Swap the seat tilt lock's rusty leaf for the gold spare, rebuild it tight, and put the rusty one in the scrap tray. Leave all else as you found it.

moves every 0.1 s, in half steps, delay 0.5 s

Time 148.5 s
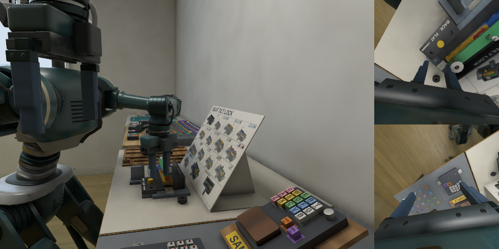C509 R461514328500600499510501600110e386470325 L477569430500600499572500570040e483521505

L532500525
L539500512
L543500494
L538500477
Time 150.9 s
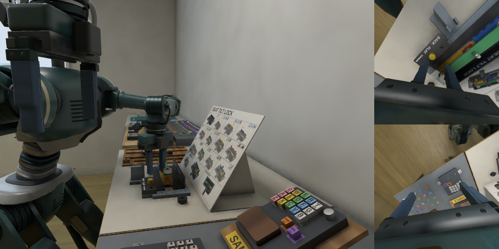C509 R460514328501600499510501600110e386470325 L476569438499600500572501570040e483521514

hold
hold
hold
L500500500500500500460
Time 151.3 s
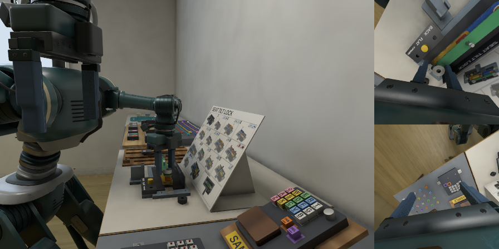C509 R461514328500600499510501600110e386470325 L483569437499600500571500570040e483520513

hold
hold
hold
hold
hold
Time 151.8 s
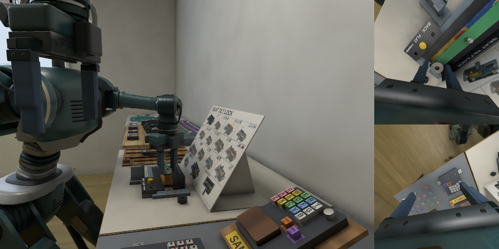C509 R461514328500600499510501600110e386470325 L484569437500600500571500570040e483520513

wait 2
L498500499500540500500
L498500499501580498500
L500500500501600498500
L500500500501600498500
L500500500499600497500
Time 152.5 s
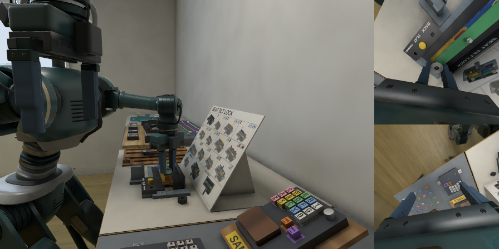C509 R461514328500600499510501600110e386470325 L485569438500600500571500570028e483520513

L501500498499600497500e501490503
L501500498499600497500
L501500498499600497500
L501500498499600497500
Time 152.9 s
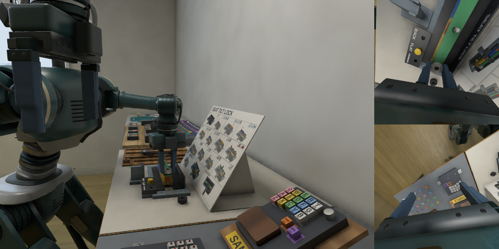C509 R461514328500600499510501600110e386470325 L484569438500600500597500523027e483520513

L501500498499602497500
L501500498499602497500
L501500498499594497500
L501500498499560497500
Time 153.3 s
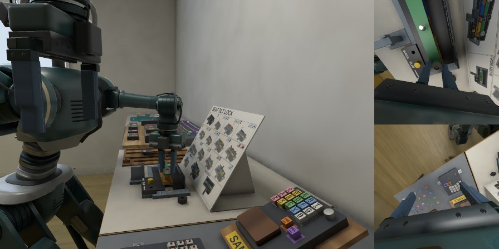C509 R461514328500600499510501600110e386470325 L484569438499600500588501453027e483518513

L501500498498526499500
hold
hold
L501500498498502499513
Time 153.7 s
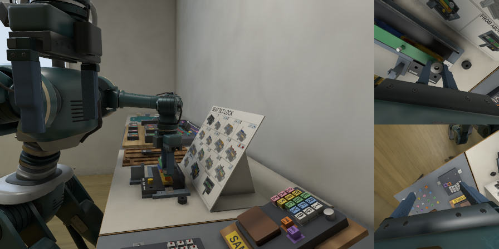C509 R461514328500600499510501600110e386470325 L484569438499600501536501407027e483518513

hold
hold
hold
L500498500
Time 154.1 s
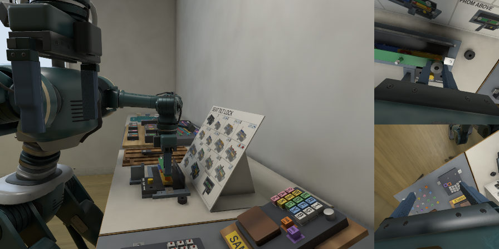C509 R461514328500600499510501600110e386470325 L484569438500600501519501402027e483517513

L500490500
L499478502e501484503
L497466510500496500500e500476513
L497460525500488500500
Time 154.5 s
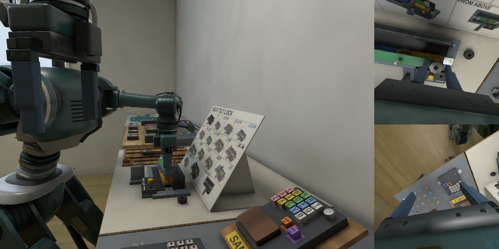C509 R461514328500600499510501600110e386470325 L485569437500600500518500402040e483518513

L494468553500470500500
L491480582500454500500
L488490601500446500500
L484496608502444501500
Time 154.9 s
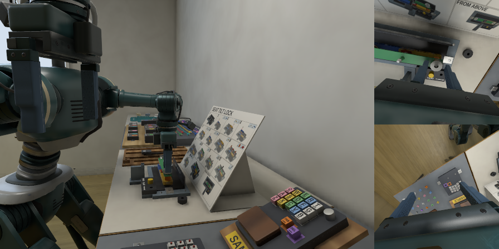C509 R461514328500600499510501600110e386470325 L484565438500600500519500402040e483515514

L485500613501442503500e452494610
L485502613501442503500
L485500613502442501500
L485500611502444501500
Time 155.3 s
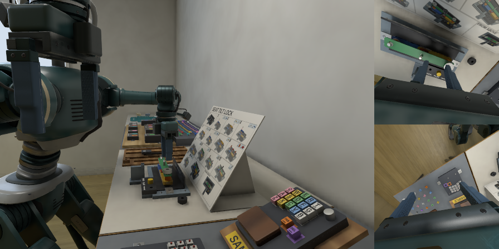C509 R461514328500600499510501600110e386470325 L482560453501600500546499411040e480513529

L485502611500444500500
L485502611502442501500
L485502613502442501500
L484506610502444501500e388492569
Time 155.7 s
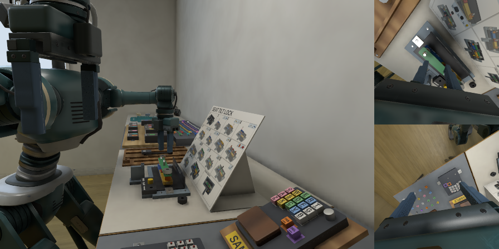C509 R461514328500600499510501600110e386471325 L479560477500600500579500438040e468512552

L484520604502444501500
L488536592502446501500
L492554565502456501500
L495562538501468498500
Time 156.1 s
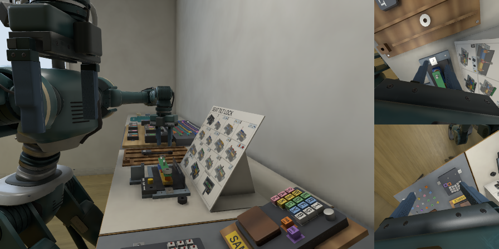C509 R461514328500600499510501600110e386471325 L476560500500600499597500476040e447513570

L497552516501484498500
L498534504
L500516500
hold
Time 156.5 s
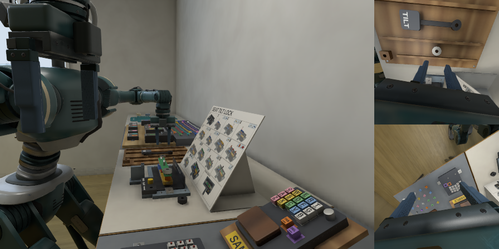C509 R461514328500600499510501600110e386470325 L474568519500600500599500514040e428512579

L500500500500500500500
hold
hold
L500506500
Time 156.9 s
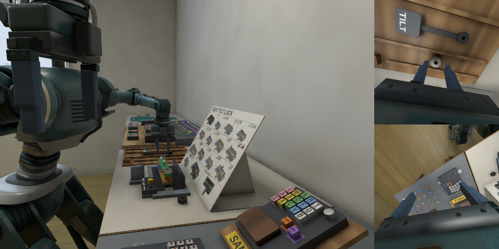C509 R461514328500600499510501600110e386470325 L473576521500600500598500521040e426513580

L498514499
L498524499
L498528499499498502500
L498524499
L497518501
L500510500
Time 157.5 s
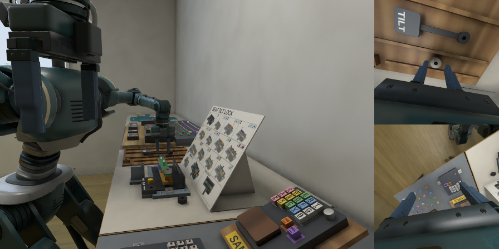C509 R461514328500600499510501600110e386470325 L473577521500600500598500521040e426513580

hold
hold
L499500502501500498460
hold
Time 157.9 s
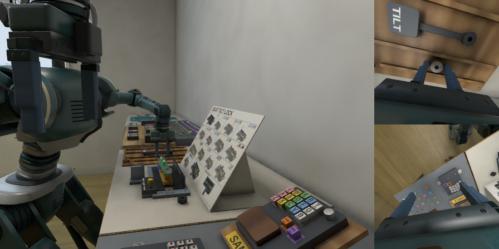C509 R461514328500600499510501600110e386470325 L473582521499600500598501522040e427514579

L500500500
hold
hold
hold
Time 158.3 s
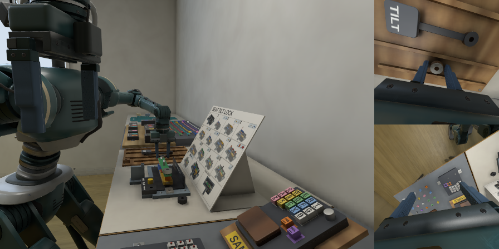C509 R461514328500600499510501600110e386470325 L473583521500600500598500522037e427514579

L500488500
L501472498500494500500
L502452483500472500500
L503438462500450500500
L505438431500432500500
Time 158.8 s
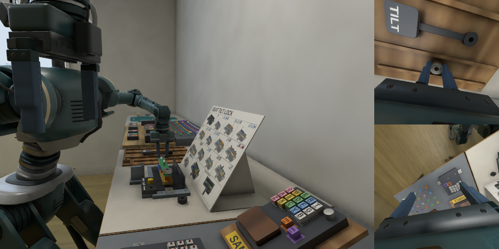C509 R461514328500600499510501600110e386470325 L473583521500600500598500522027e427514579

L507446410497422501500e592496463
L507456396497416501500e609492447
L508462393497416501500e610492436
L506470394497416501500e602496428
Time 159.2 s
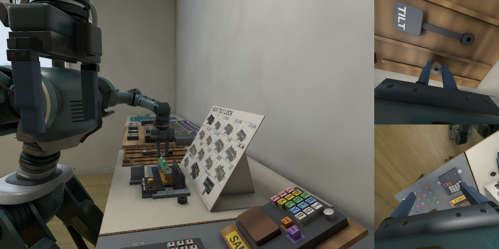C509 R461514328500600499510501600110e386470325 L473576518500600500594500535027e429514579

L507476401498418499500
L503496421500430500500
L504512446497448501500
L502524474497472501500
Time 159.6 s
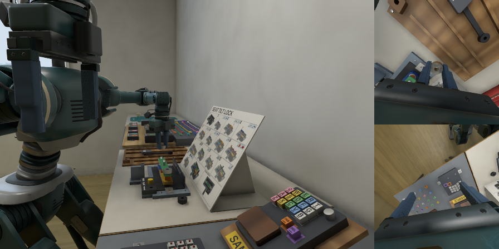C509 R461514328500600499510501600110e386471325 L474565500500600500561500579027e451513568

L500524491
L500516500500498500500
hold
hold
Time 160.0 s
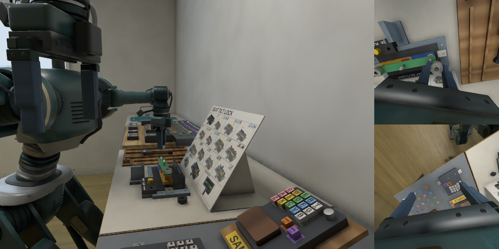C509 R461514328500600499510501600110e386471325 L475561481500600501513499599027e465513555

hold
L500508500499500497500
L500514500
L500514500
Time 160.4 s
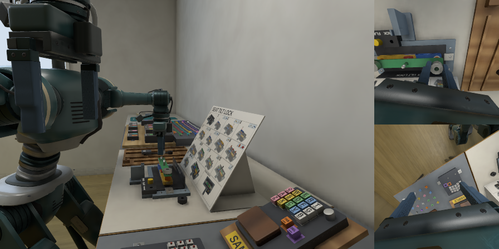C509 R461514328500600499510501600110e386471325 L475565479499600500504500600027e466514554

L502510501
L502508501
L499506502
hold
L500502500
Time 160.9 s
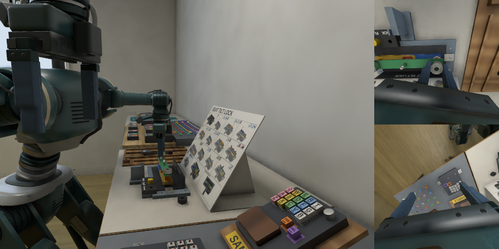C509 R461514328500600499510501600110e386471325 L475567479500600500504500600027e466516554

hold
hold
L500502500500544500500
L500502500501588498500
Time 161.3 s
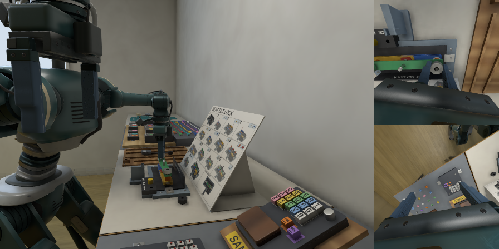C509 R461514328500600499510501600110e386471325 L476569479500600500504500600027e466516555

L500502500501610498500
L500502500503612499500
L500502500503612499500e502494501
L500502500501612498500
L500502500501610498500
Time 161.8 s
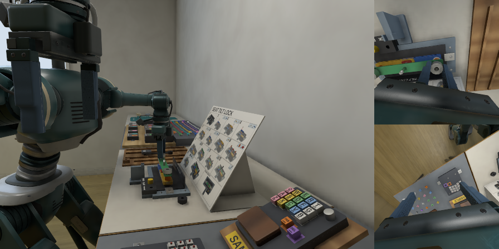C509 R461514328500600499510501600110e386471325 L476569479500600500533500594027e466516555

L500502500502612496500
L500502500502612496500
L498502499502612496500e502496496
L498502499502612496500
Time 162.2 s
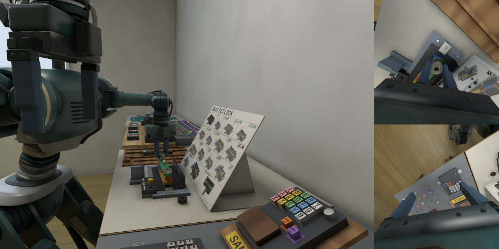C509 R461514328500600499510501600110e386471325 L476569479500600499591500542027e466516555

L498502499502612496500
L498502499501612498500
L498502499501612498500
L498502499501612498500e501496498
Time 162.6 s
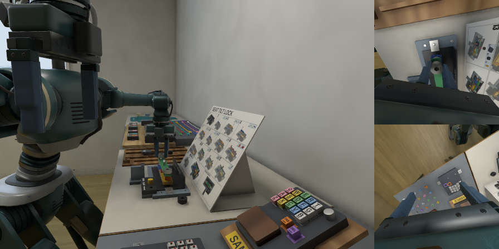C509 R461514328500600499510501600110e386471325 L476569479500600500594500465027e466516555

L498502499501612498500
L498502499501612498500
L498502499501612498500
L498502499501612498500
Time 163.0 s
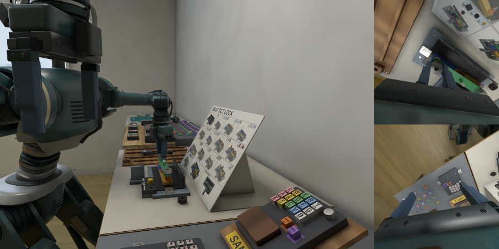C509 R461514328500600499510501600110e386471325 L476569479500600500540500408027e466515554

L498502499501612498500e501496498
L498502499501612498500
L498502499501604498500
L498502499501568498500
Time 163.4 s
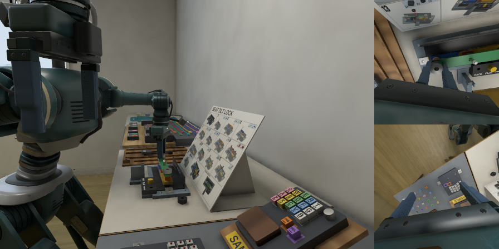C509 R461514328500600499510501600110e386471325 L476569479500600500462500407027e466515554

L498502499501528498500
hold
hold
L498502499501500498513
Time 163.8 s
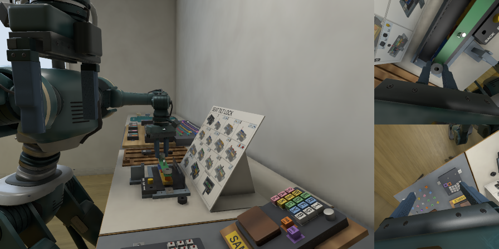C509 R461514328500600499510501600110e386471325 L476569479500600499408500461027e466515555

hold
L500502500
hold
L500500500500492500500
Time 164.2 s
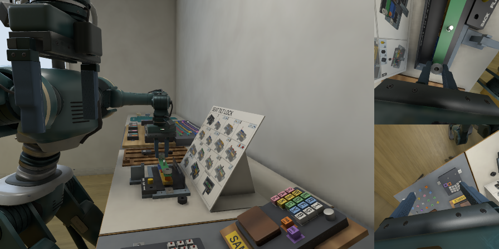C509 R461514328500600499510501600110e386471325 L476569479500600499404500472027e466515555

L500500500500454500500e501496498
L500500500500412500500
L500500500498390499500
L500500500497386501500e498498504
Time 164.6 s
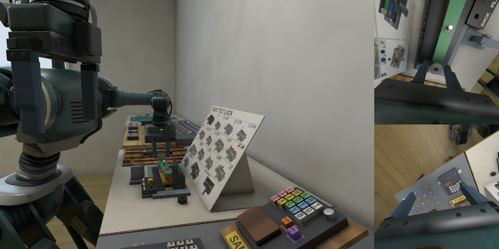C509 R461514328500600499510501600110e386471325 L475569479500600500404500472040e466515554

L502498501499384502500
L502498501499384502500
L500500500500384500500
L500502500500386500500
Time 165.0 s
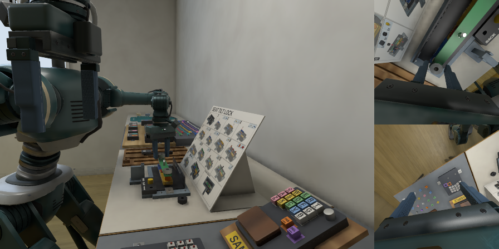C509 R461514328500600499510501600110e386470325 L475569479501600500431500428040e466515554

L500500500499384502500e500500500
L500500500497384501500
L500500500498384499500
L498500499500386500500e502500501
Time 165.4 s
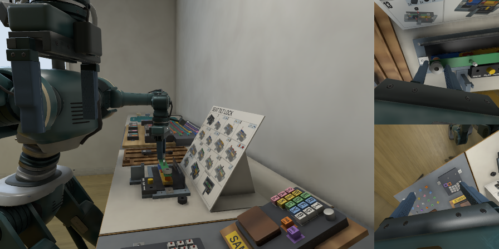C509 R461514328500600499510501600110e386471325 L475569479500600500507500400040e466515555

L500500500499386502500
L500500500499384502500
L500500500499384502500
L500500500500384500500e501500498
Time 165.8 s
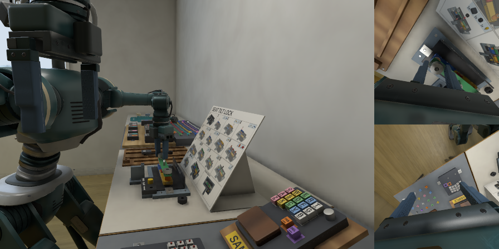C509 R461514328500600499510501600110e386471325 L475569479501600500579499438040e466516555

L500500500498386499500
L500500500497386501500
L500502500497386501500e499500502
L500500500499384502500
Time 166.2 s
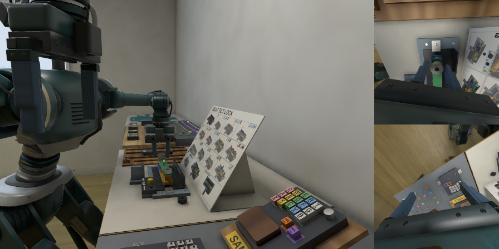C509 R461514328500600499510501600110e386471325 L475569479500600500599500517040e466516554

L500500500499384502500
L500498500499392502500
L500500500500430500500
L500500500
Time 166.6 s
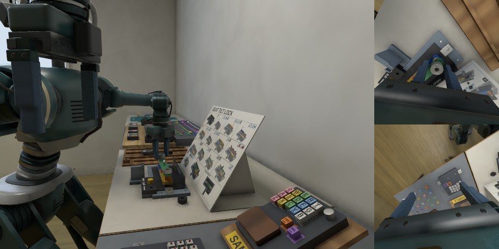C509 R461514328500600499510501600110e386471325 L475569479501600500554500584040e466516555

hold
hold
L498500508
L496500513
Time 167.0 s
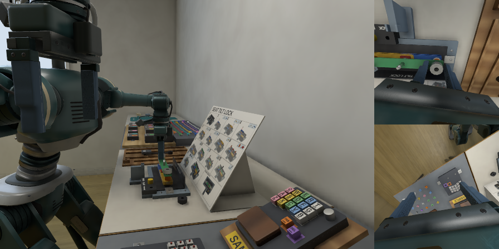C509 R461514328500600499510501600110e386471325 L475569479500600500487500599040e466517554

L484500510
L473500505500500500500
L469500514
L474500525
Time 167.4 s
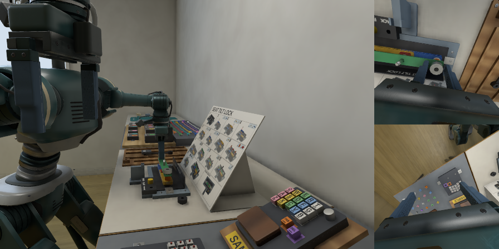C509 R461514328500600499510501600110e386471325 L475569480500600500485500599040e465517555

L484500537e472490531
L498500539
L513500533
L526500524
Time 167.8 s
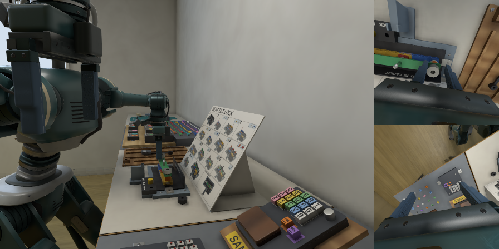C509 R461514328500600499510501600110e386471325 L471569481501600499485501599042e463517557

L537502516
L542502505501498498500
L539500497
L537500489
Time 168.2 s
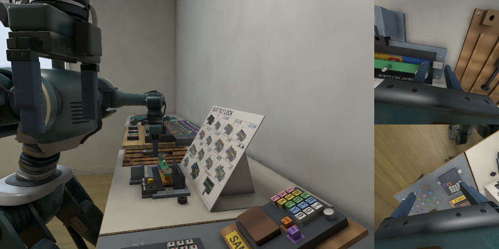C509 R461514328500600499510501600110e386471325 L469569488500600499486501599040e457516563

L528500476
L515500465
L499500462
L485500463
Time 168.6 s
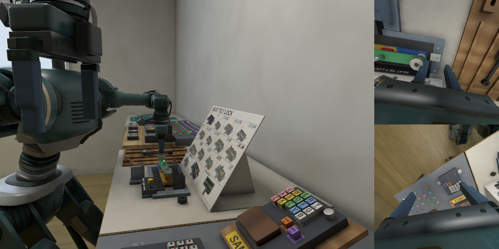C509 R461514328500600499510501600110e386471325 L476569490500600500485500599039e457516563

L469500472
L457500483
L455500496
L461500503
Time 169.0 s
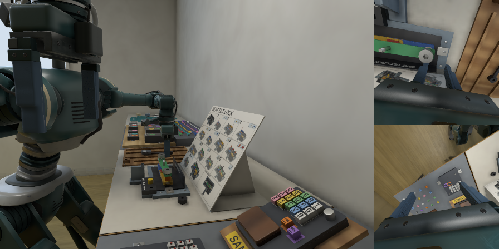C509 R461514328500600499510501600110e386471325 L481569485501600501484500599040e462516559

L467500513
L472502524
L484502537
L498502539
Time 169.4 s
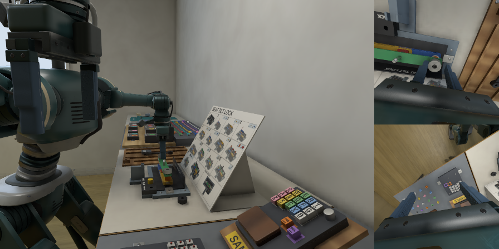C509 R461514328500600499510501600110e386471325 L474569481501600500485500599041e464517556

L513500533
L525500526
L539500517e493492505
L544500506e502490501
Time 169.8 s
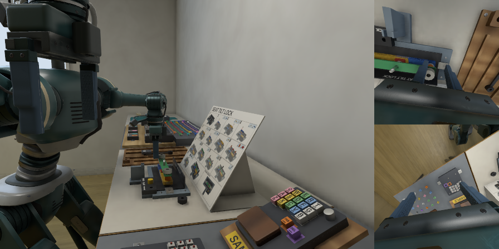C509 R460514328500600499510501600110e386471325 L469569484500600500485500599040e461517560

L539500497
L535500488
L525500477
L513500464
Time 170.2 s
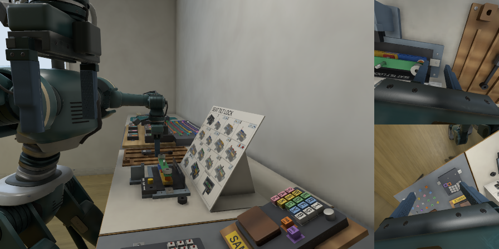C509 R461514329500600499510501600110e386471325 L472570490500600500485500599040e456516564

L499500462
L485500463
L470500474
L461500483
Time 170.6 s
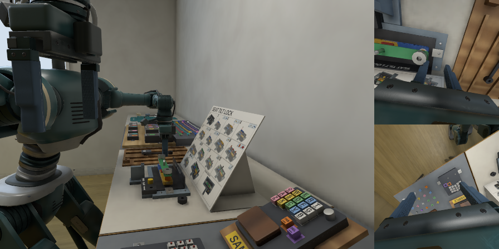C509 R461514328500600499510501600110e386471325 L480570489500600500485500599039e459516561

L472500489
L488500488
L498500490
hold
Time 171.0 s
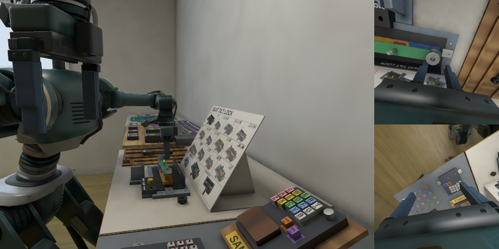C509 R461514328500600499510501600110e386471325 L479570482501600500484500599041e464516556

hold
L498500499500500500460
hold
L500500500
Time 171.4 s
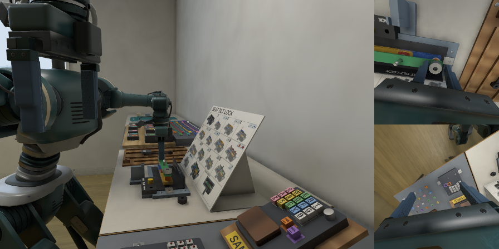C509 R461514328500600499510501600110e386471325 L475570479501600500485500599040e466517554

hold
hold
hold
hold
